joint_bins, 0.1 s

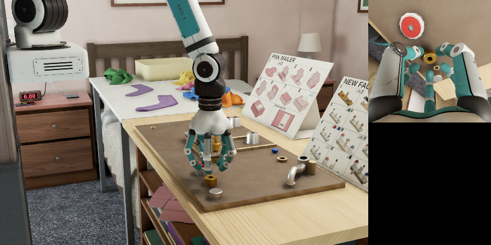R joints 42 48 108 1 24 44, 425 -326 69, 0 1 -100, 5 -100 -1, 46, tips 0 -31 146, 30 -10 147, 18 25 146, -19 25 147, -29 -9 146. Torso joints 836. Base. Camera 5 -1262 457, 34 90 -26, 93 -36 -2

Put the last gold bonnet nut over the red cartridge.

129 129 127 128 128 128 74 128 128 128 128 128 128 128 128 128 128 128 128 128 128 128 128 128 128 128
